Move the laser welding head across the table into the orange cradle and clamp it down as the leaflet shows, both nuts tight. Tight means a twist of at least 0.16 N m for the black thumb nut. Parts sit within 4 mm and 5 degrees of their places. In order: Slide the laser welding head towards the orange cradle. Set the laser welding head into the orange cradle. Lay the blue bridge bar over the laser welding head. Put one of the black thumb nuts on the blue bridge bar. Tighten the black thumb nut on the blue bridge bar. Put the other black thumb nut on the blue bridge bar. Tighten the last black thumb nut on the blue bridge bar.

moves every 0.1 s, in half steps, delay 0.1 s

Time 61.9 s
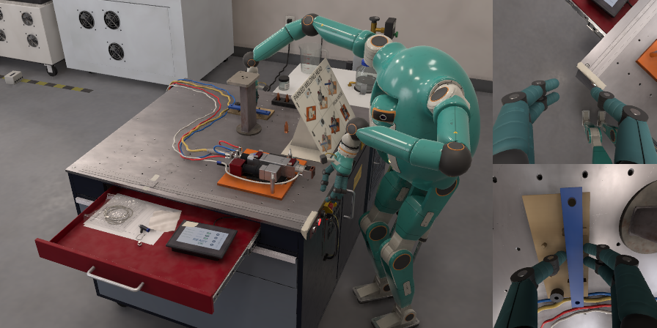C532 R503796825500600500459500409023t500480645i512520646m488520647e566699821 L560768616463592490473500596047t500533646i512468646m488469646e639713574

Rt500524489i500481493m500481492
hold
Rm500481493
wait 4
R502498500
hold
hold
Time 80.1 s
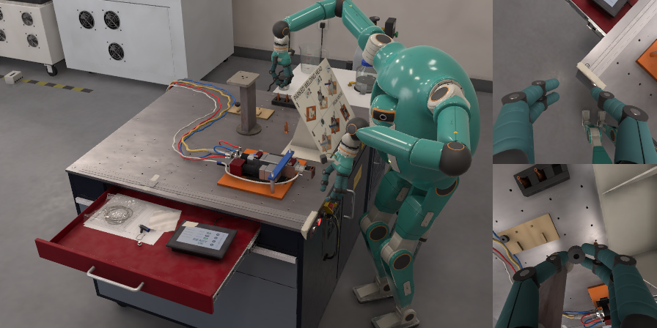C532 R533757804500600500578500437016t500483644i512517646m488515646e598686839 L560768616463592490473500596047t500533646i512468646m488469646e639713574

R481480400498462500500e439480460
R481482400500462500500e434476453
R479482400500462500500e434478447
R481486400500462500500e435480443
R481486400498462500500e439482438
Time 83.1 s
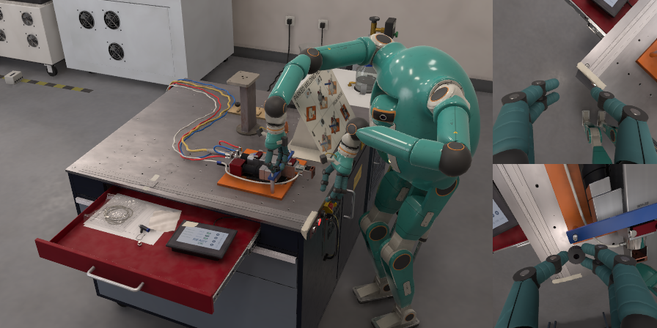C532 R521772662500600500564500577016t500483644i512517646m488515646e555701727 L560768616463592490473500596047t500533646i512468646m488469646e639713574

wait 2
R498500502
R494502505
R493504507
R493504507
R493504507
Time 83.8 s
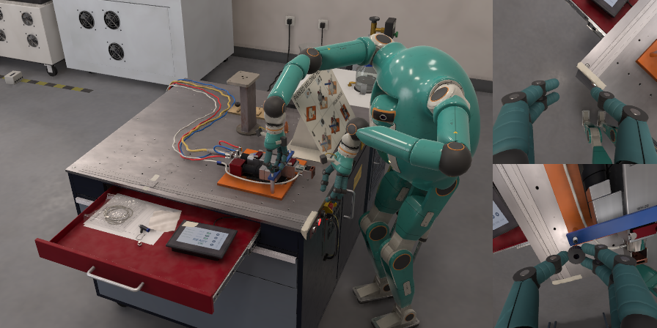C532 R520773663500600500564500577016t500483644i512517646m488515646e554701728 L560768616463592490473500596047t500533646i512468646m488469646e639713574

R491502505
R492502505
R494504505i500483493
R494506505
R496508502
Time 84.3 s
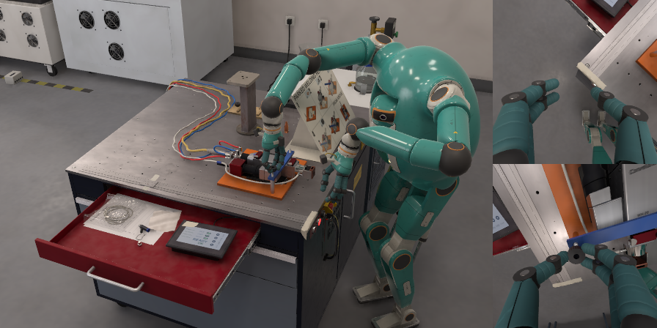C532 R518774665500600500564500577016t500483644i512517646m488515646e554702729 L560768616463592490473500596047t500533646i512468646m488469646e639713574

R498510502
R498510500
R500510500
R500512500
R500500500
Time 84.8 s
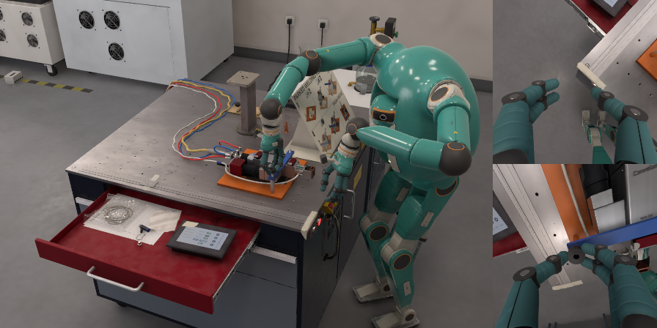C532 R517776665500600500564500577016t500483644i512517646m488515646e554704729 L560768616463592490473500596047t500533646i512468646m488469646e639713574

hold
hold
R500498500
hold
hold
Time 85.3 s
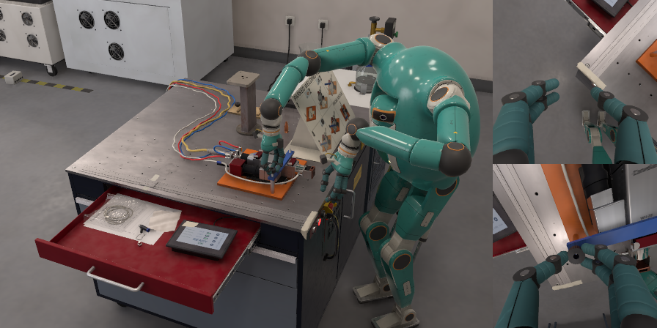C532 R517776665500600500564500577016t500483644i512517646m488515646e554704729 L560768616463592490473500596047t500533646i512468646m488469646e639713574

hold
R500498500
hold
R502500500
R502506498
R500508498
R500510500
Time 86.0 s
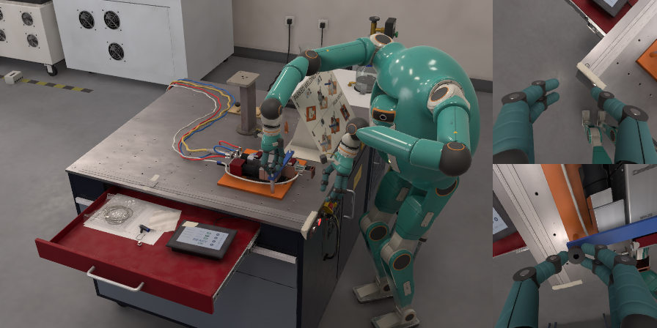C532 R518776665500600500564500577016t500483644i512517646m488515646e554704729 L560768616463592490473500596047t500533646i512468646m488469646e639713574

R500510500
R500510500
R500508500
R500506500
R500500500
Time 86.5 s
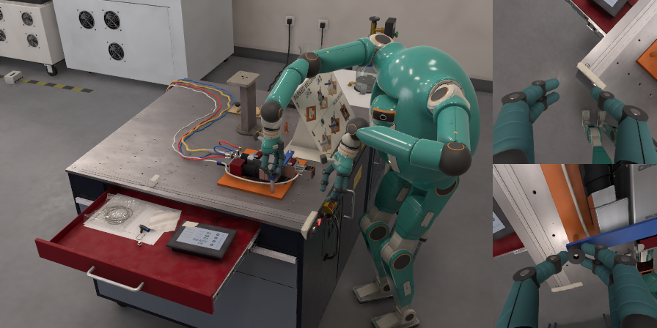C532 R518778665500600500564500577016t500483644i512517645m488515646e554705728 L560768616463592490473500596047t500533646i512468646m488469646e639713574

hold
hold
hold
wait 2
R498500500500550500500t500517493i500485494m500488495
R498500502500600498500t500516494i500485495
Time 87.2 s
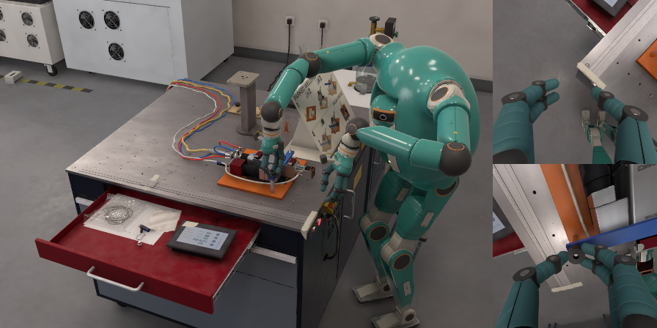C532 R518778665500600500567500574016t500483644i512517645m488515646e554705728 L560768616463592490473500596047t500533646i512468646m488469646e639713574

R498500502500618498500t500515494i500486495m500489496e498490504
R498500502500618498500t500515494
R498500504500618498500t500514494i500487495m500490496
R500500504500618498500i500488496e500488500
R500502504502620498500m500491497
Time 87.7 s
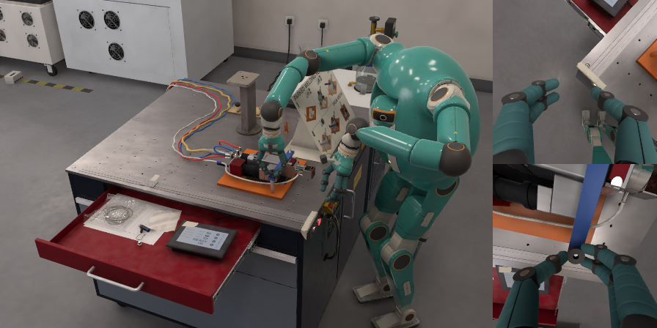C532 R517778665500600499597500475016t500483645i512517645m488515646e553704729 L560768616463592490473500596047t500533646i512468646m488469646e639713574

R502500504502620498500t500513495
R502500504500618498500e502488500
R504502504500618498500
R504502502500618496500i500488496e504486496
R506502501500618496500t500512495
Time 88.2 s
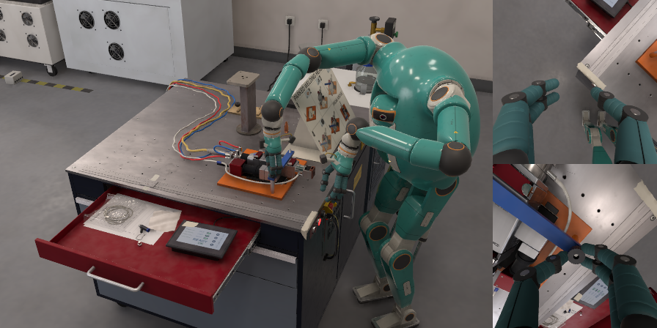C532 R517778666499600499520499402017t500483645i512517646m488515646e554700729 L560768616463592490473500596047t500533646i512468646m488469646e639713574

R506500499502620498500
R506502499502618498500i500489496
R506502499500618498500e505488491
R506502497500618498500
R506502497500618496500e509490489
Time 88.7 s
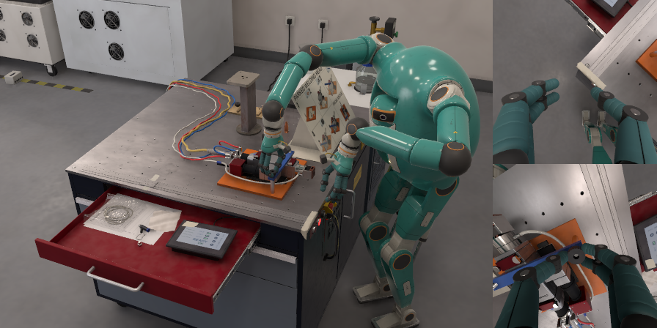C532 R518778666499600500421499439017t500483645i512517646m488515646e555698728 L560768616463592490473500596047t500533646i512468646m488469646e639713574

R504502496500618496500
R504502496500618498500
R504502496500620498500e509490487
R502502496500618498500
R500502496500618498500
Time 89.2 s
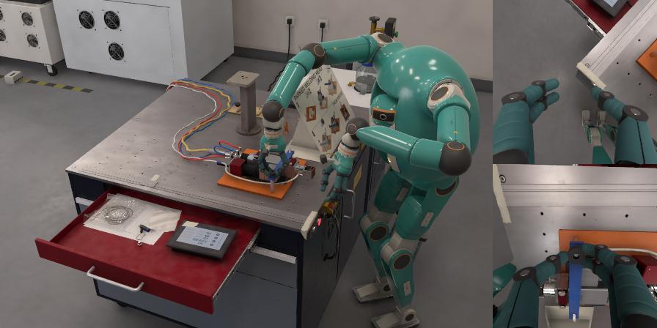C532 R518778665500600500410500544017t500483645i512517646m488515646e557695725 L560768616463592490473500596047t500533646i512468646m488469646e639713574

R500502496500618498500
R500502496500618498500t500509497i500491497m500493497e498508498
R498502496500620496500t500503499i500497499m500497499
R498502498500604498500t500499500i500501500m500501500
R500500498500520500500t500498500i500502500m500502500
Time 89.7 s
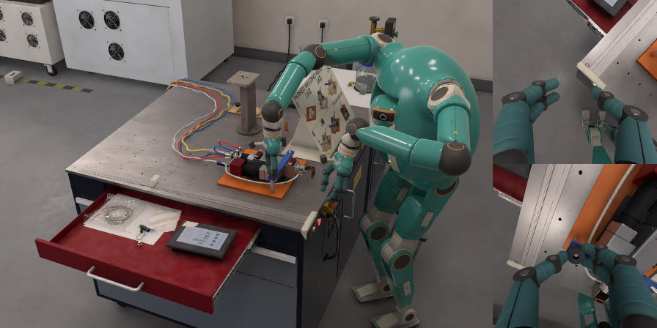C532 R518778665500600500498500600018t500482645i512518646m488516646e558696723 L560768616463592490473500596047t500533646i512468646m488469646e639713574

R502498498500432502500t500497500i500503500m500503500
R500498500500390502500t500496500i500504500m500504500e495504507
R500496502498380502500t500496500i500504500m500507500
R502496502498380502500t500496500m500507500
R500498504500382502500i500501500m500504500e495504509
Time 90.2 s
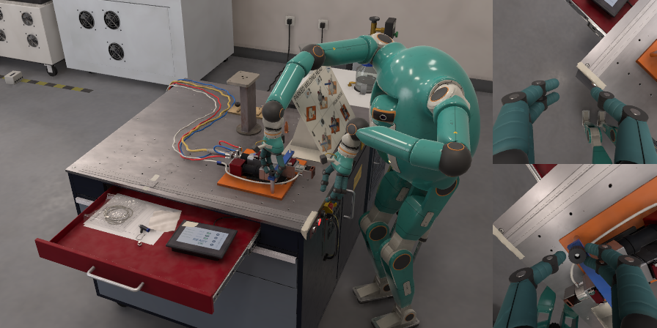C532 R518778665500600500434500575028t500477645i512523646m488522646e557696725 L560768616463592490473500596047t500533646i512468646m488469646e639713574

R500502502500380502500m500501500
R500500502500380502500
R500500504500380502500e493506509
R498500504500380502500
R498500502500380502500
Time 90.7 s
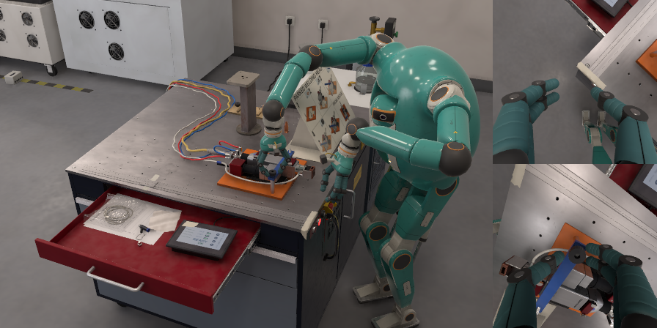C532 R518778666499600500404499473032t500475645i512524646m488524646e555698728 L560768616463592490473500596047t500533646i512468646m488469646e639713574

R498502500500380502500e494508505
R498500500500380502500
R498500500500382502500
R498500500500382502500e498508504
R498500500500380502500
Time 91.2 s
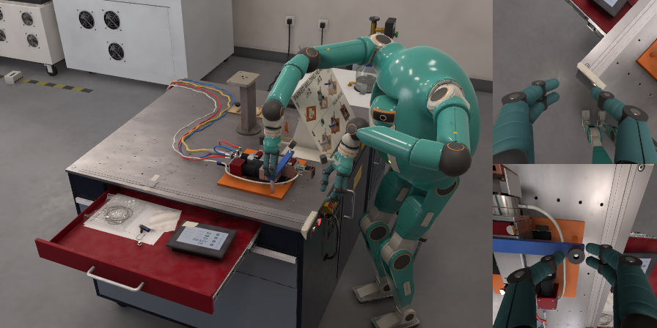C532 R518778666499600500482499402032t500475645i512524646m488524646e553701730 L560768616463592490473500596047t500533646i512468646m488469646e639713574

R498500498500380502500
R496502500500380500500e500510500
R498500498500382500500
R500498496498380502500
R500502496498380502500e502508500
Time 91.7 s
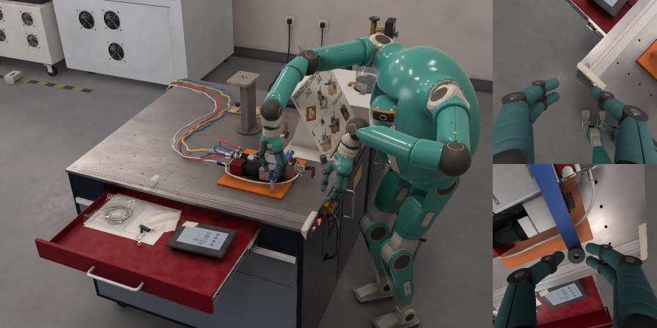C532 R517777666500600499581500441032t500475645i512524646m488524646e553703730 L560768616463592490473500596047t500533646i512468646m488469646e639713574

R500502498500380502500
R500498498500380504500
R502502498500380502500t500503500i500497500m500496500e502506500
R500500498498380502500t500509500i500491500m500495500
R502500498498388502500t500504500
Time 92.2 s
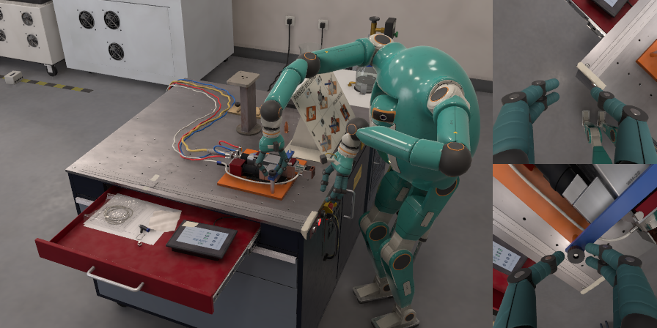C532 R517778665500600499588500548029t500477645i512523646m488523646e553706729 L560768616463592490473500596047t500533646i512468646m488469646e639713574

R502500500500430502500t500504500i500496500m500495500
Rt500499500i500501500m500495500
Rm500495500
Rt500506498i500494498m500497498
R500500500500508500500t500511496i500490497m500494497
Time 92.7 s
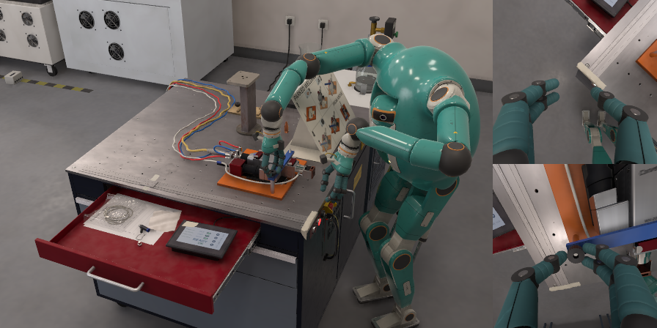C532 R518778665500600500561500580022t500480645i512520647m488517647e553707730 L560768616463592490473500596047t500533646i512468646m488469646e639713574

R498500500500550498500e502492498
R498500500500594498500t500511496i500490497m500493498
R498500502500614498500t500513495i500489496m500492497
R498500504500618498500t500515494i500487495m500490496e500492502
R498500504502620498500t500516493i500486495m500489496
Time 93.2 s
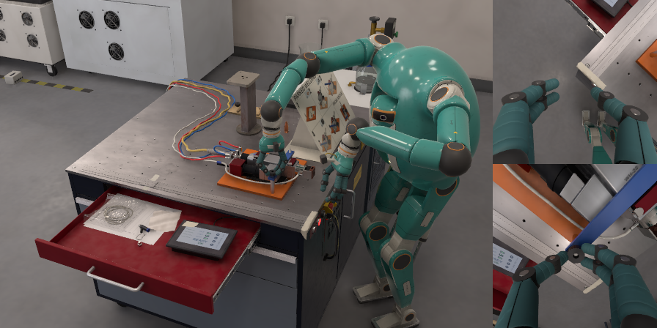C532 R517778665500600499597500523017t500482644i512518646m488516645e553706730 L560768616463592490473500596047t500533646i512468646m488469646e639713574

R500500504502620498500t500518492i500484494m500488495
R500500504500620498500e498490502
R502498504500618498500
R502498504500620498500
R504498504500620496500e500488500
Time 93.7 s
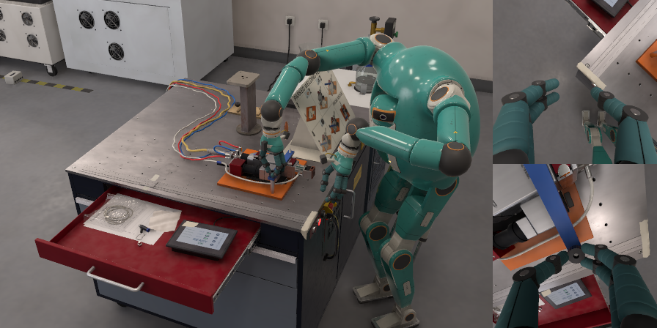C532 R517778666499600499563500422016t500483644i512517646m488515645e553704730 L560768616463592490473500596047t500533646i512468646m488469646e639713574

R504498502500618496500
R506500501502618498500
R506498499502620498500e502486496
R506498499500620498500
R506500499500618498500t500516493m500489496e504486496
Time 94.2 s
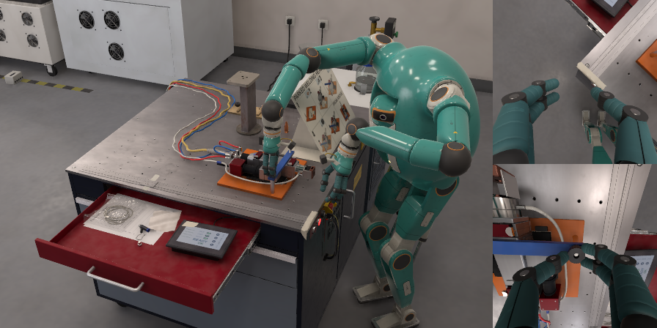C532 R518778666499600500458499409016t500483644i512518646m488515645e554701729 L560768616463593490473500596047t500533646i512468646m488469646e639713574

R506498497500620498500
R504498496500620498500
R504500496500620496500e507492489
R504500496500618498500
R502500496500618498500
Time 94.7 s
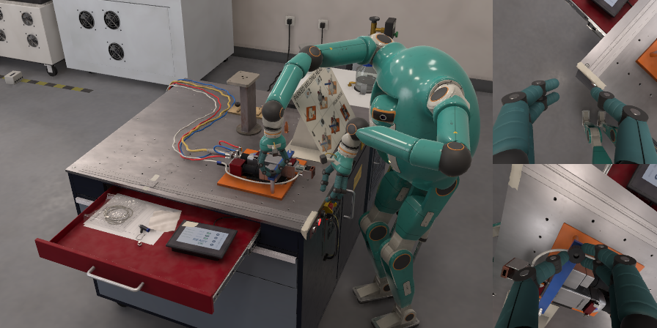C532 R518778666500600500400500499016t500483644i512518646m488515645e555698727 L560768616463592490473500596047t500533646i512468646m488469646e639713574

R502500496500620498500e507492489
R500500496500618498500
R500500496500620498500
R498500496500620498500t500512495i500488496m500492497e509492489
R498500496500620498500t500504499i500496499m500497499
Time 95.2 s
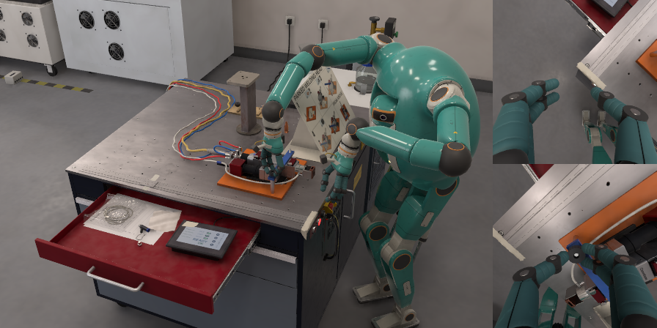C532 R518778665500600500455500589016t500483644i512518646m488515645e557697725 L560768616463592490473500596047t500533646i512468646m488469646e639713574

R498500498500604498500t500499500i500501500m500501500
R500500498500520500500t500498500i500502500m500502500
R502500500500430502500t500497500i500503500m500503500e498502502
R502500502500388502500t500496500i500503500m500503500
R500500502500382502500t500497500m500503500
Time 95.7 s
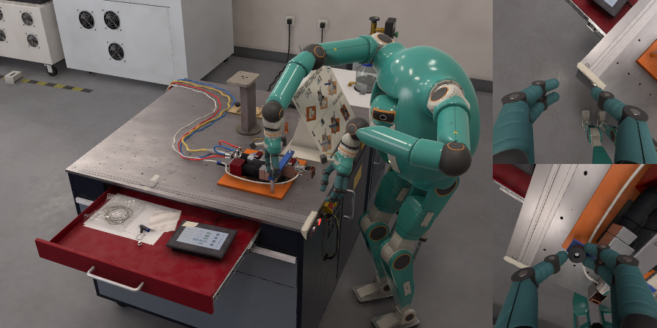C532 R518778665500600500471500596023t500480645i512521647m488519646e557696724 L560768616463592490473500596047t500533646i512468646m488469646e639713574

R500502502500380502500e493506509
R500500502498380502500
R500498502500380502500t500499500m500502500
R500500504500380502500e495506509
R500500504500382502500t500498501
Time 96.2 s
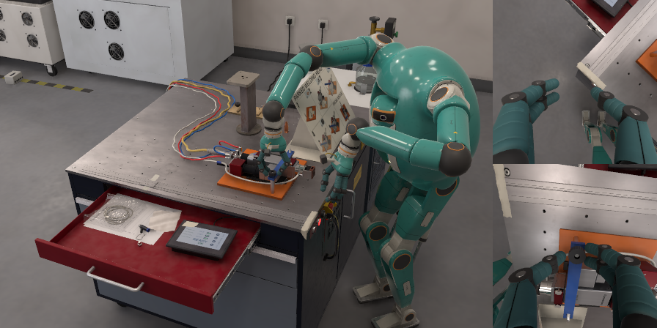C532 R519778665499600500401499515028t500478645i512523647m488522646e555698727 L560768616463592490473500596047t500533646i512468646m488469646e639713574

R498500502500380502500t500498501i500501500m500501501
R498502502500380500500m500501501e497510506
R498500502500382502500t500499500
R498498502500382502500m500501500
R498500500500380502500e496510504
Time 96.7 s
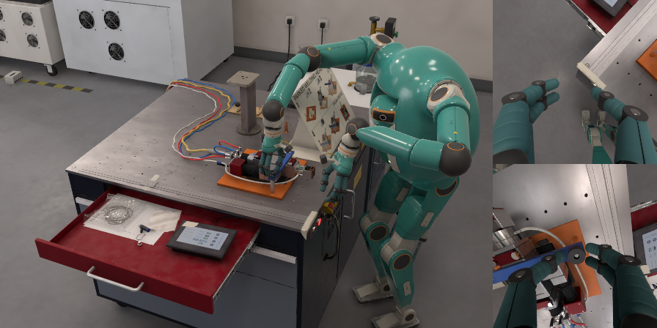C532 R518778666499600500443499418031t500476645i512524647m488523647e554700729 L560768616463592490473500596047t500533646i512468646m488469646e639713574

R496500500498380502500
R496500500500380502500e498508502
R498500500500382502500
R498500498500380502500
R498500498500380502500e502508498
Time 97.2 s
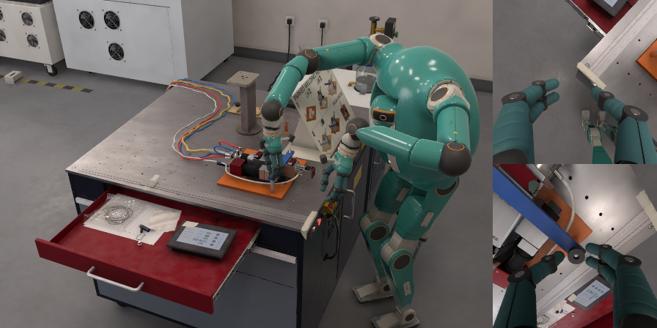C532 R518778666499600499549500413032t500475645i512524647m488524646e553703730 L560768616463592490473500596047t500533646i512468646m488469646e639713574

R500500496500380502500
R500500496498382502500
R500502498498380502500e500508498
R500500498500380502500
R502498496500382502500t500504500i500496500m500496500
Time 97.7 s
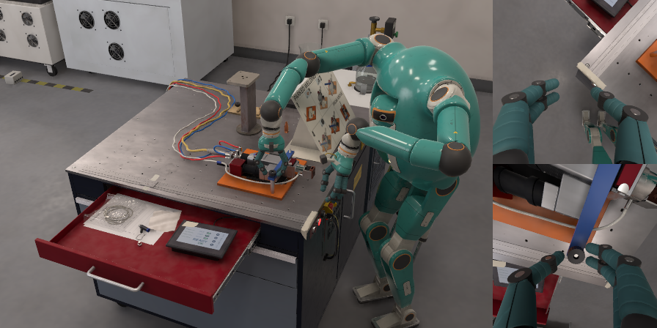C532 R517778665500600499600500507032t500475645i512524647m488524646e553705730 L560768616463592490473500596047t500533646i512468646m488469646e639713574

R502504498500380502500i500495500m500495500e500506498
R500500500498388502500t500504500i500495500
R500498500500430502500t500504500i500495500m500495500
Rt500504500i500495500m500495500
R502500498500496500500t500504500
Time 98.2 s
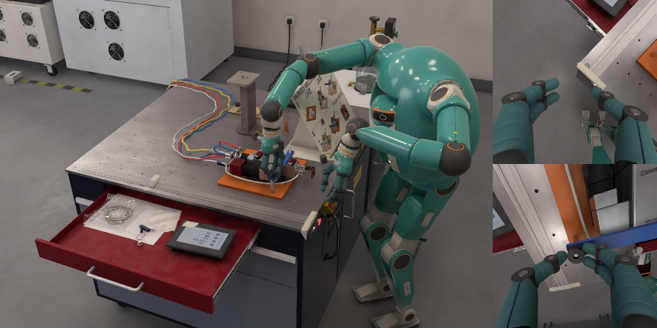C532 R518778665500600500559500581022t500480645i512519647m488519647e553707729 L560768616463592490473500596047t500533646i512468646m488469646e639713574

Rt500507497i500493497m500495498
R500500500t500516493i500487494m500489495
R500500500500508500500t500518492i500485494m500487495
R500500500500550500500t500515493i500488495m500490496
R498498500500596498500t500515494i500487496m500489497e500492500
R498498502500616498500t500513495i500489496m500491497
